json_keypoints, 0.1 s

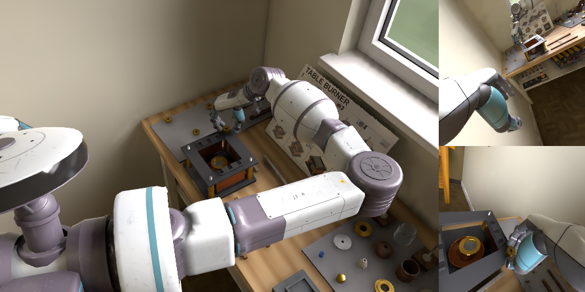R 610 -458 137, 1 0 -100, 53 85 1, 28, tips 21 34 153, 33 82 154, 9 82 154. L 500 178 256, 1 0 -100, -50 86 -1, 58, tips 21 -19 153, 30 -97 154, 6 -97 155. Base. Camera -311 -256 1100, 65 -12 -75, -19 -98 0
{"right": {"points": [608.9, -457.9, 257.0, 597.2, -477.9, 136.9, 622.7, -437.6, 137.2], "thumb": [20.9, 34.1, 153.0], "index": [33.3, 82.3, 154.1], "middle": [8.7, 82.1, 153.9]}, "left": {"points": [498.7, 178.0, 375.6, 480.4, 211.2, 255.3, 519.6, 143.9, 255.9], "thumb": [21.5, -19.0, 153.3], "index": [29.8, -97.4, 154.4], "middle": [6.0, -97.2, 154.6]}, "base": [0.0, 0.0, 0.000]}

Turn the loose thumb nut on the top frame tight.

{"right": {"points": [610.7, -457.3, 257.6, 608.6, -480.4, 137.5, 614.0, -433.2, 137.7], "thumb": [21.0, 34.0, 153.0], "index": [33.8, 81.9, 154.1], "middle": [8.7, 81.3, 153.8]}, "left": {"points": [499.2, 178.2, 375.2, 480.8, 211.2, 254.8, 519.9, 144.1, 255.5], "thumb": [21.6, -19.0, 153.3], "index": [30.3, -97.7, 154.8], "middle": [6.0, -96.9, 154.1]}}
